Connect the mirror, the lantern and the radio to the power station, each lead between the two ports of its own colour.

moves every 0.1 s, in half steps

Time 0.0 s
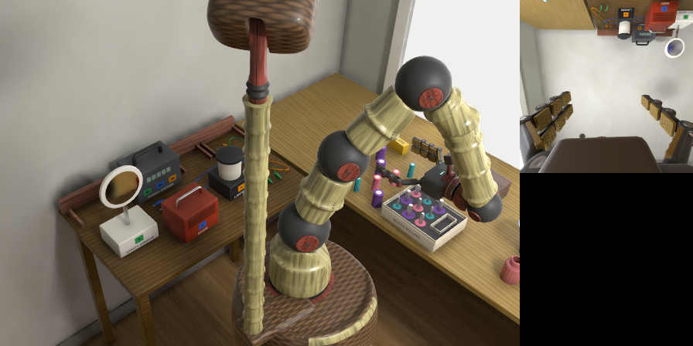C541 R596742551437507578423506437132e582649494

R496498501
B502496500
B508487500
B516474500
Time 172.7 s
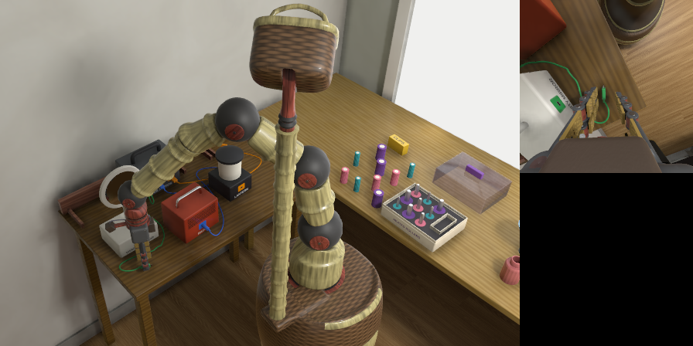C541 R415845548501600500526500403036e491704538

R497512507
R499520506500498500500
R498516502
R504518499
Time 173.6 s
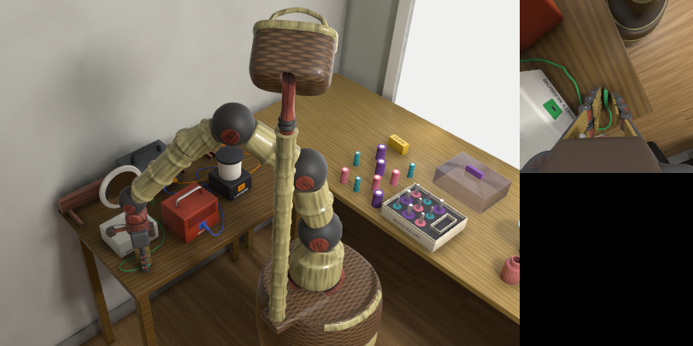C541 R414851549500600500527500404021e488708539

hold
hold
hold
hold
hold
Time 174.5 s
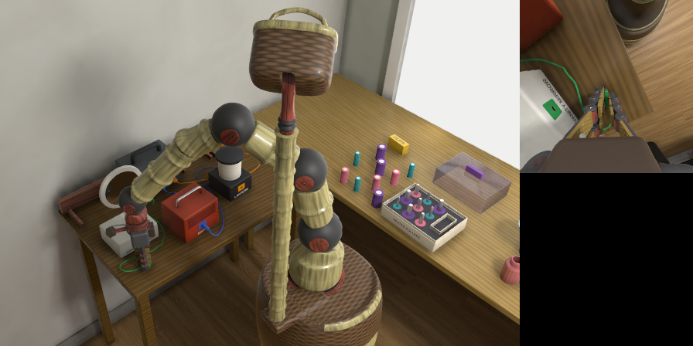C541 R414852549501600500527500404007e488708539

hold
hold
hold
hold
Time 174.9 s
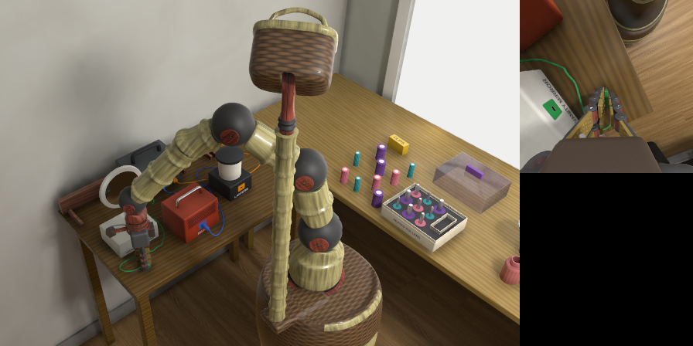C541 R414852549501600500527500404007e488708539

R506486501500484500500
R508478501500468500500
R510476500500460502500
R513486502500460500500
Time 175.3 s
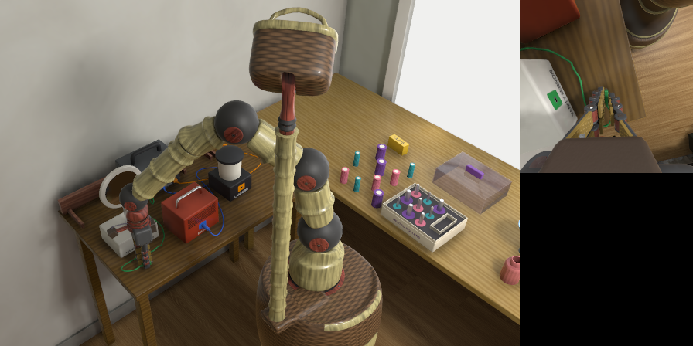C541 R415848549500600500547500412007e490706539

R513492502500460500500
R513496502500460500500
R513496502500460500500
R513496502500460500500
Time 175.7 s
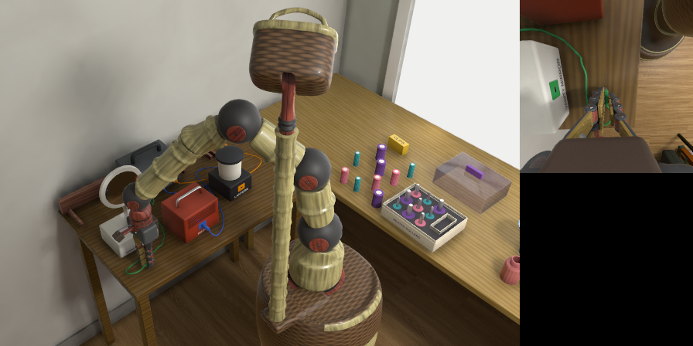C541 R417848550500600500570500428007e492705539

R513496502498460500500
R510496500498460500500
R508496501500460500500
R504494501500460500500
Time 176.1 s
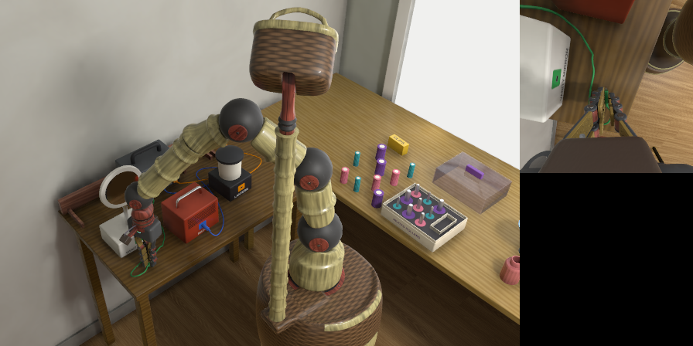C541 R419848550501600500587499451007e493705539

R504494499500460500500
R502494500500460500500
R504496499500460502500
R504498499500460502500
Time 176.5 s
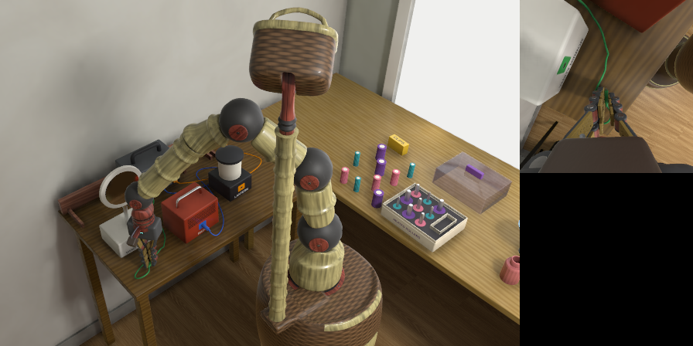C541 R419848550500600500598500478007e493705539

R504496499500460500500
R504496501500460500500
R506496501500460500500
R508496501500460500500
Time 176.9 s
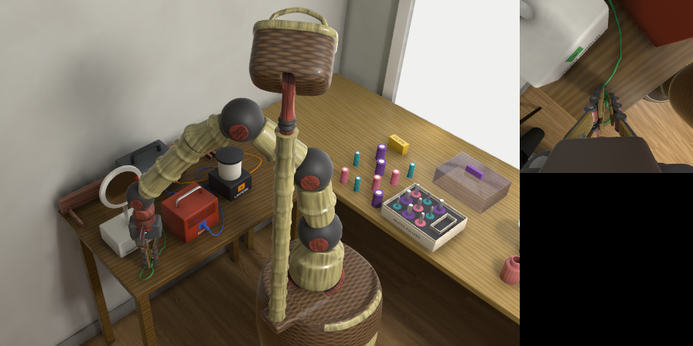C541 R420848550500600500600500507007e494705539

R510492500500460500500
R510492500500460500500
R511492502500460500500
R513494502500460500500
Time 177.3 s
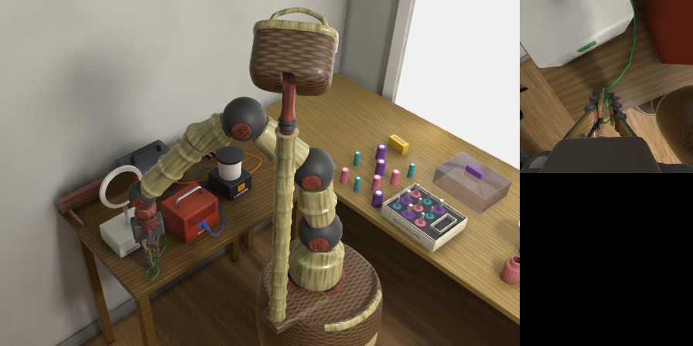C541 R421847550500600500594499535007e495704539

R513496502498460500500
R511498502500460500500
R508502501500460500500
R506508499500464500500
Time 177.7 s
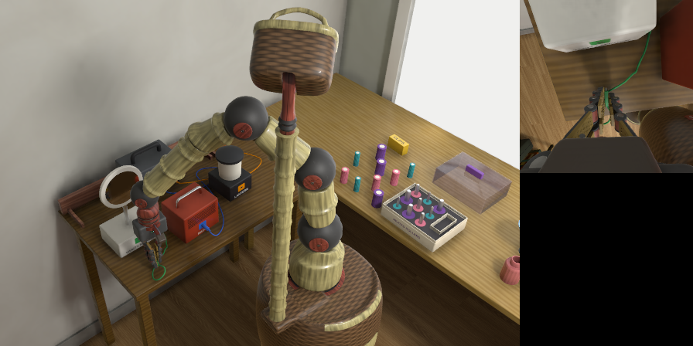C541 R423848551501600500580499560007e496703539

R504514499500476500500
R504516501
R502512500
R502506500500500502529
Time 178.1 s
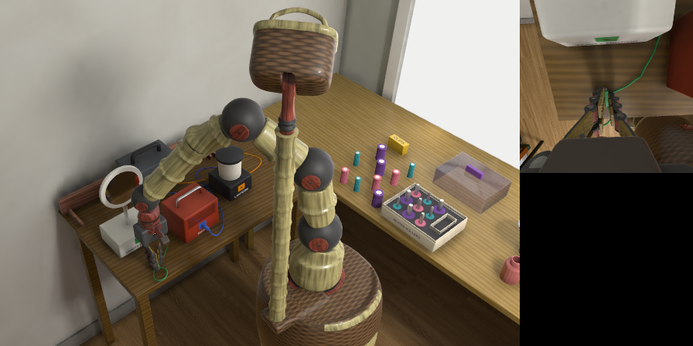C541 R423851551500600500576499565007e494705539

hold
hold
hold
hold
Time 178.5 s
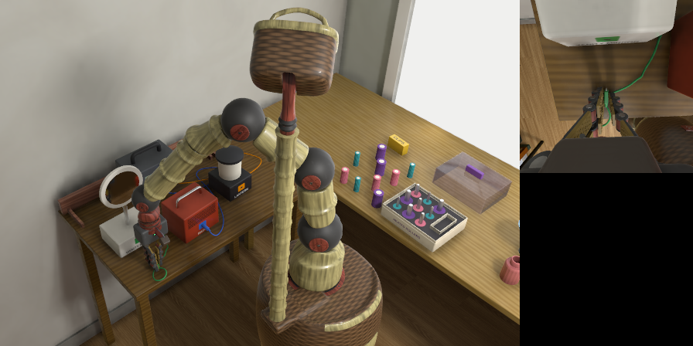C541 R423851551500600500575500566012e494705539

hold
R504500499
hold
hold
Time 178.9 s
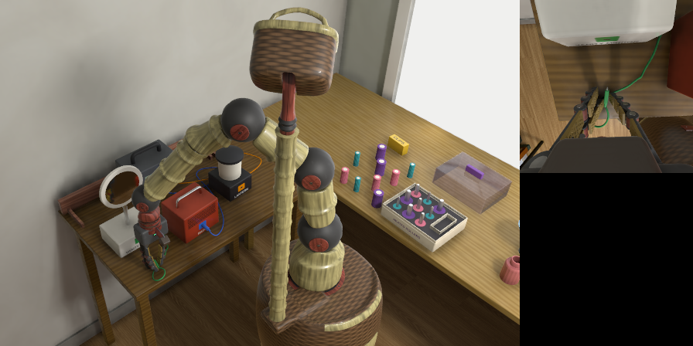C541 R423851551500600500575500566032e494705539

hold
hold
hold
hold
hold
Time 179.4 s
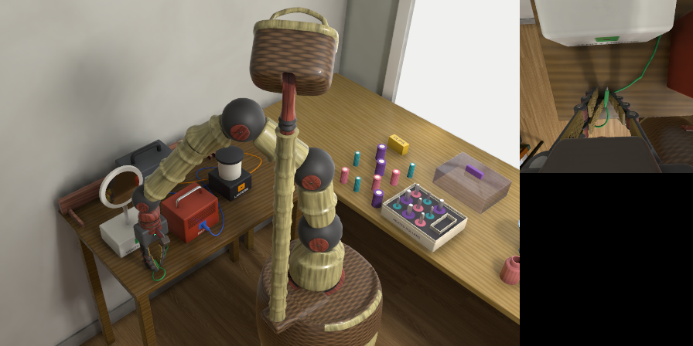C541 R423851551500600500575500566032e494705539

hold
hold
hold
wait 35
R504494499500510500490
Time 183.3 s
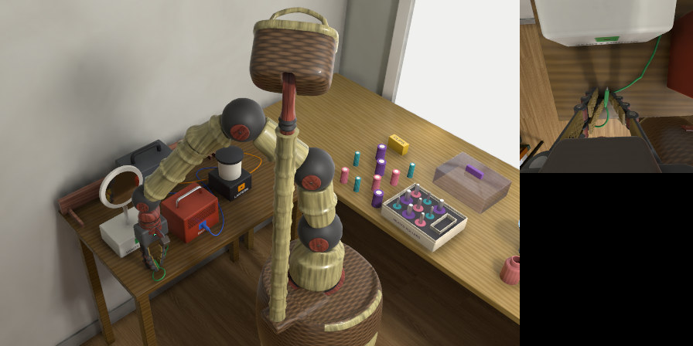C541 R423851551500600500576500565032e494705539

R504492499500516500490
R502492500500512500490
R502494500
R502494500500500500490
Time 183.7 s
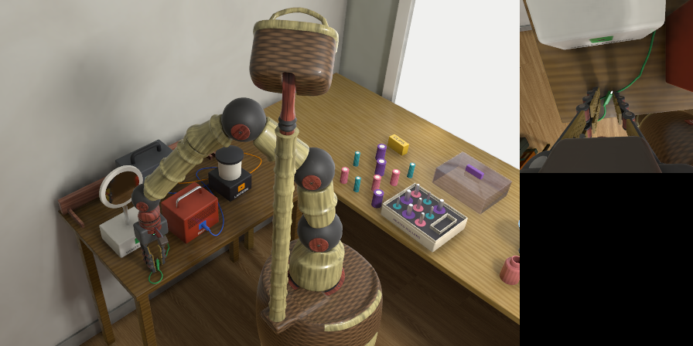C541 R423850551500600500580500560026e495705539

R502496500500500500473
hold
hold
hold
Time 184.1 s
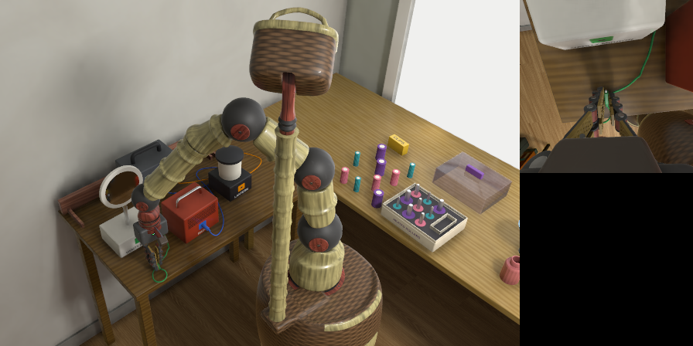C541 R423850551500600500580500560008e495705539

R504496499
hold
hold
hold
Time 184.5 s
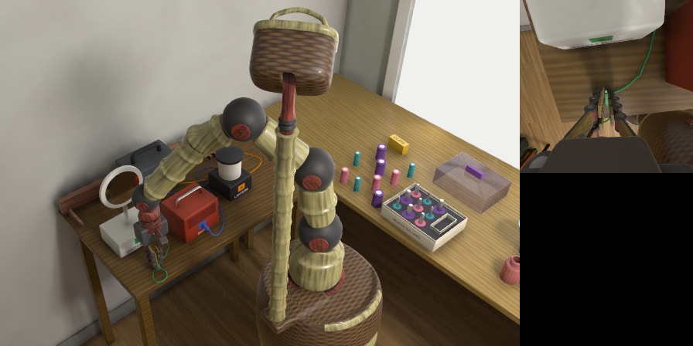C541 R423850551500600500580500560007e495705539

hold
hold
R498490500500486500500
R494484501500470500500
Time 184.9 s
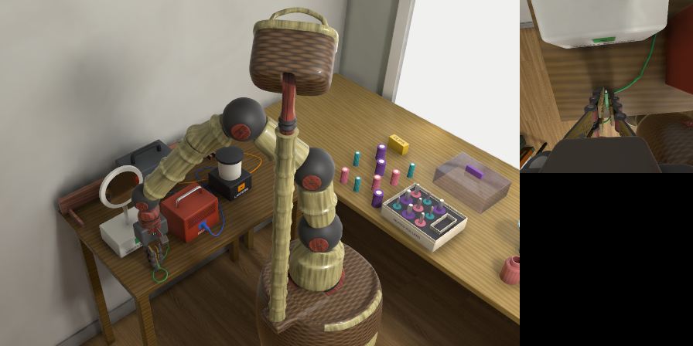C541 R423849551500600500576500565007e495704539

R492484501500462500500
R494488503500462500500
R494492503500462500500
R492496503498462500500
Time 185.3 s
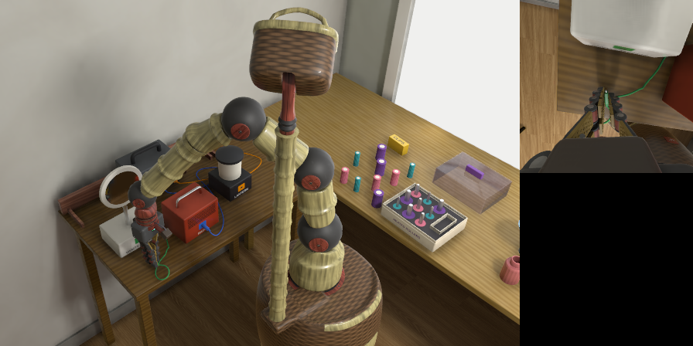C541 R421848551500600500556499583007e495704539

R492498501500462500500
R492496501500464502500
R494496501500464502500
R494496503500462502500
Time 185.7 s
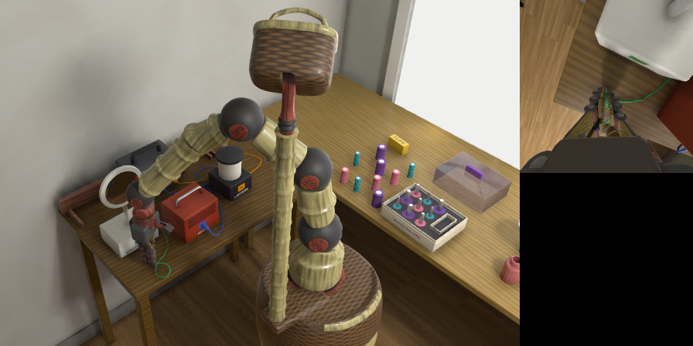C541 R419848552500600500532500595007e494705540

R494496503500462500500
R492496501500462500500
R492496501500462500500
R494498501500462500500
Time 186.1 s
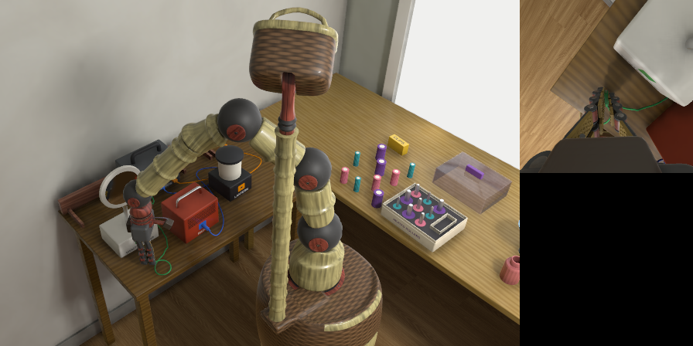C541 R417848552500600500505500600007e492706540

R494498503500464500500
R494500503500464502500
R492502503500462502500
R494504501500462500500
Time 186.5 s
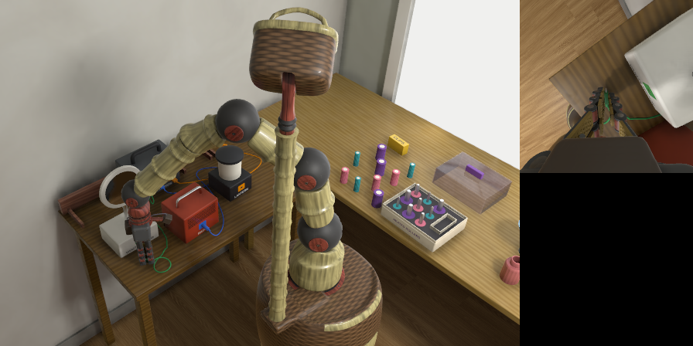C541 R415849553500600501479499598007e491706540

R494504501500462500500
R494504501500466500500
R496502501500478500500
R500500500500492500523
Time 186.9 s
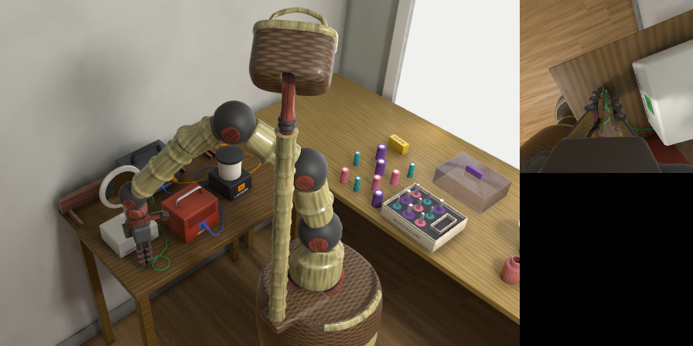C541 R414850553500600500460500592007e489708541

R502498500
hold
hold
hold
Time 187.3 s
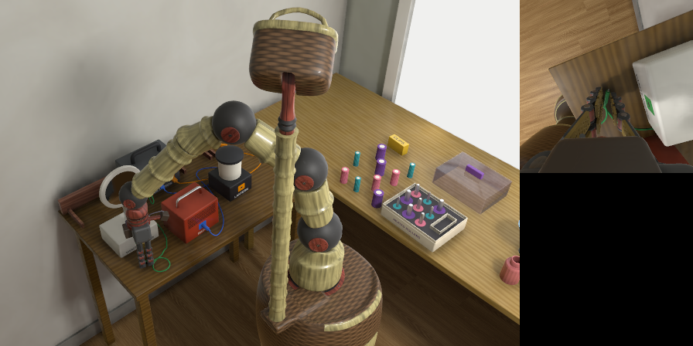C541 R414850553500600500460500592019e489708541

hold
hold
hold
hold
hold
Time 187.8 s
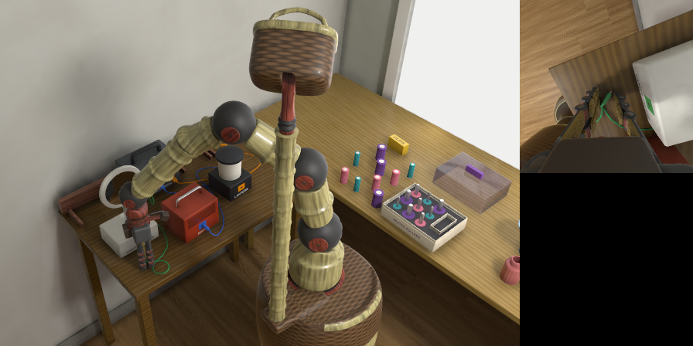C541 R414850553500600500460500592030e489708541

R505486495509512503506
R510476490519524503500
R512472488525530504500
R512480490527532503500
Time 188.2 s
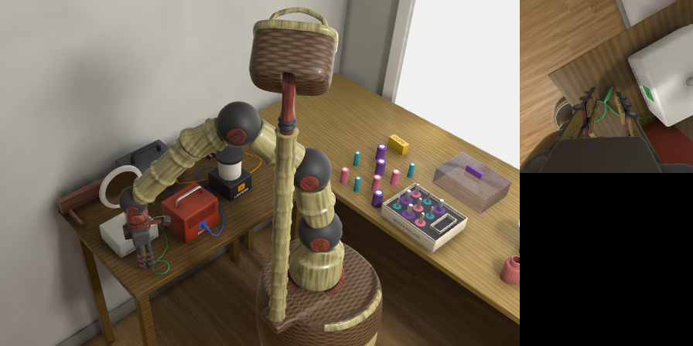C541 R415847551499599513476487596036e492706537

R509488492527532503500
R505488495527532503500
R507488493527530503500
R510490490529530503500
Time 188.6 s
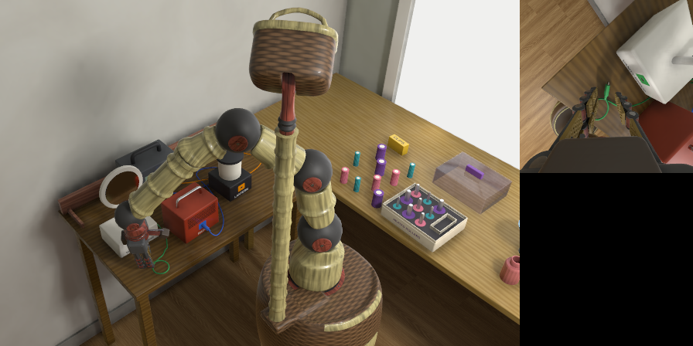C541 R416845550502595531497469595036e491706531

R510494490529528503500
R507496493527526505500
R506498497517518503500
hold
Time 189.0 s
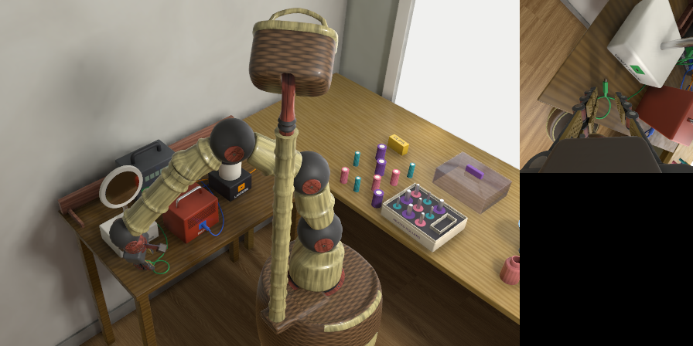C541 R417845549506589545512454588036e488710525

hold
hold
R507504495500500500478
R511512492500502500500
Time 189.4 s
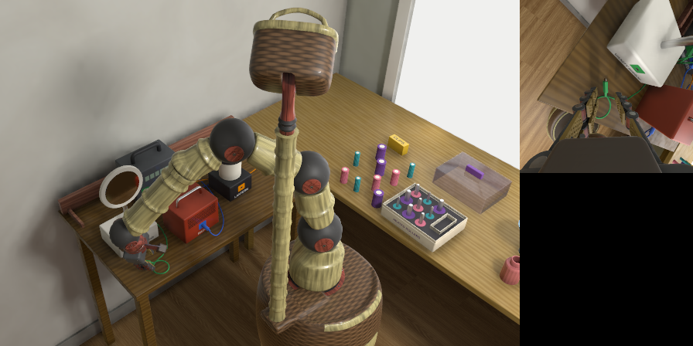C541 R418846548506589545512455588036e488710525

R508516497
R501512504
R497508507
R499506504
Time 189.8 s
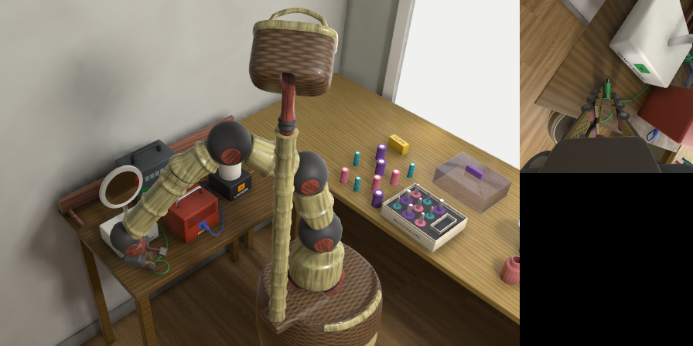C541 R417849549507589545513455588014e486711525

hold
R502498500
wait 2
R500500502
R497506505
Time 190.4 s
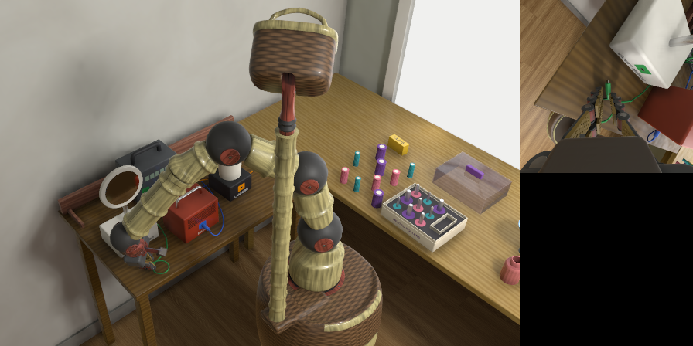C541 R417849549507589545513455588014e486712525

hold
hold
hold
R503500508
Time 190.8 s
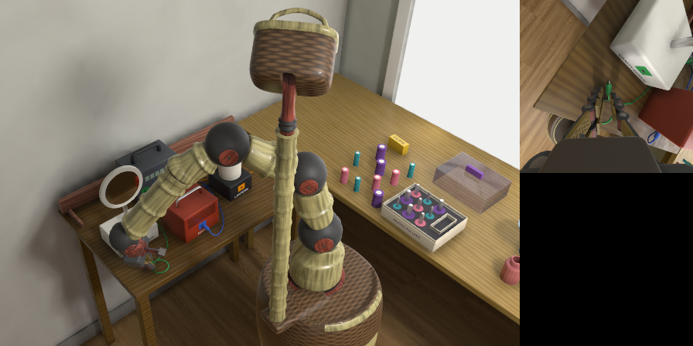C541 R417850549507589545513455588013e485712525

R504500511
R504500513
R504502513
R504504511
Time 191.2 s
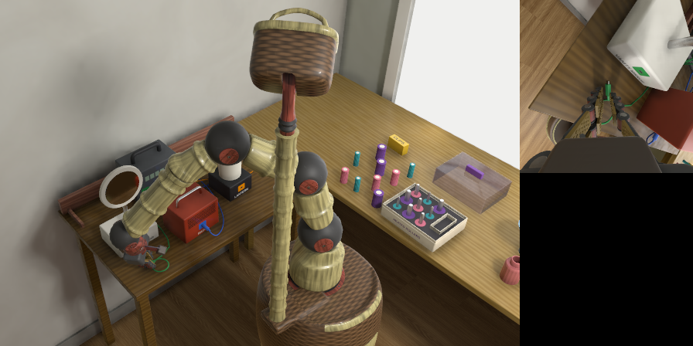C541 R417850551507589544513455588014e485712526

R506504509496500501500
R506506509488500502500
R506506509484500503500
R505506507488500502500
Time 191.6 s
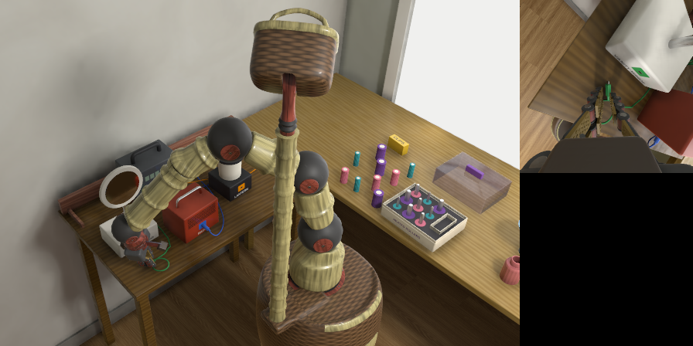C541 R417850552506592538514461591014e486711529

hold
R504506501
hold
hold
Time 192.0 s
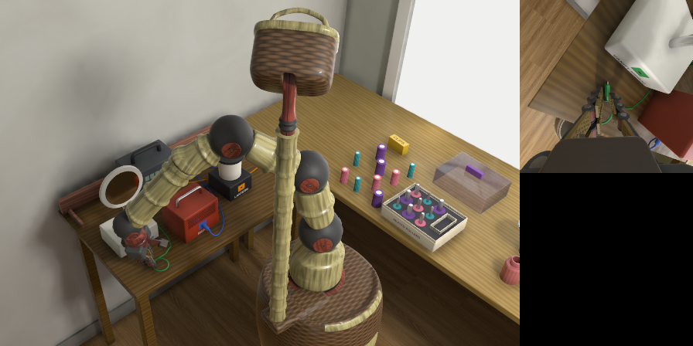C541 R417850553506593536514463592014e487710529

R504500499504500499500
R506494497510500498500
R506490497520500496500
R503486495524500498500
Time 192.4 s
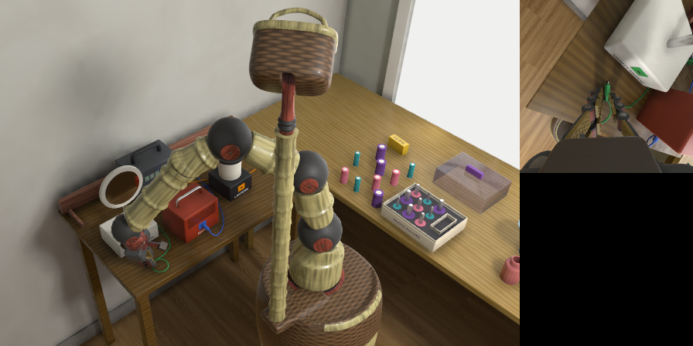C541 R417849552507590543513457589014e486711527

R501488496518498499500
hold
hold
hold
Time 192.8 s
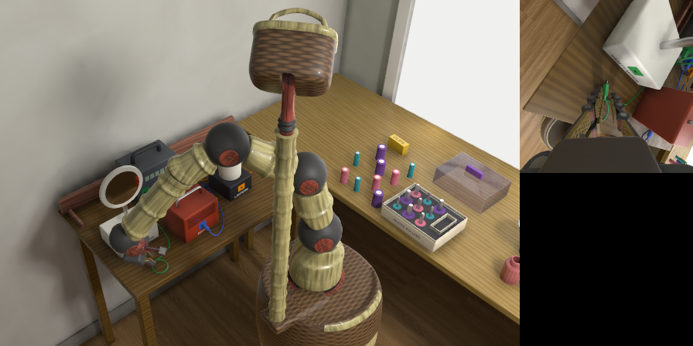C541 R417848552507586550512450586014e485712525

R502500500498510500500
R500502500498518500500
R498502500498520500500
R498502500498520500500
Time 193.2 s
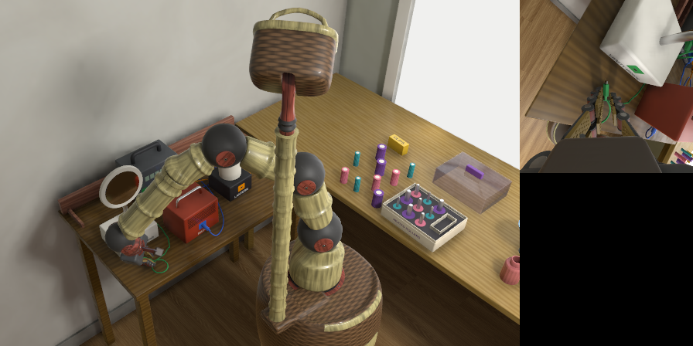C541 R417849552512587548520451585014e483714525

R500504500
R502506502
hold
hold
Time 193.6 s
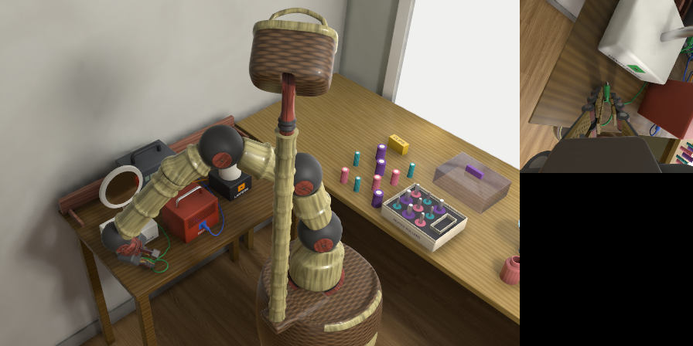C541 R416850552514587546525451584014e481715526

hold
R505502505
R507502507
R508502509
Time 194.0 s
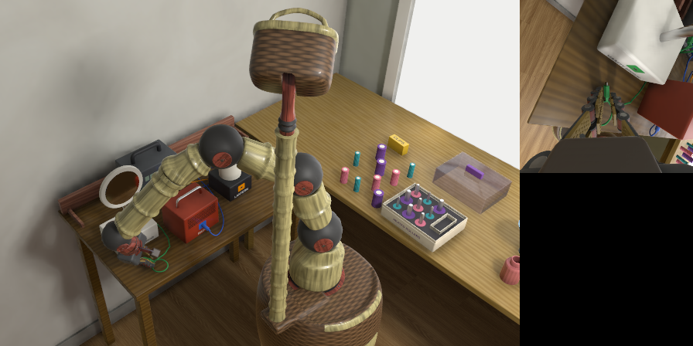C541 R416850552514588546525452584014e481715526

R508504509
hold
hold
hold
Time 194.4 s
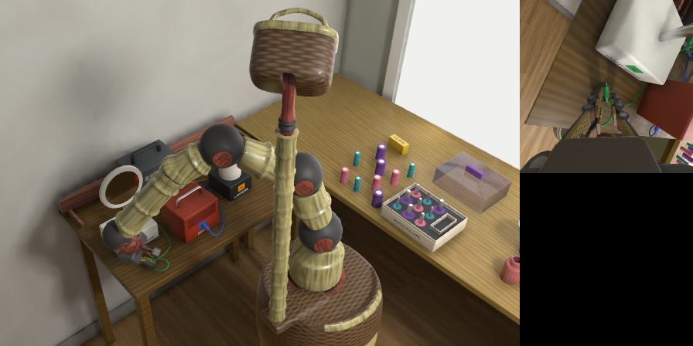C541 R416850553514588546525452584014e481715526

R504496501497504496500
R502490500490506492500
R500486498484508489500
R498484498482508489500
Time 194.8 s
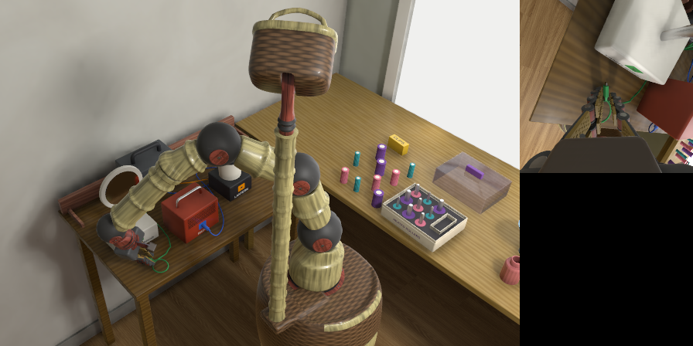C541 R416848553521590538527457586014e480715528

R502490500488506492500
R502494500
hold
hold
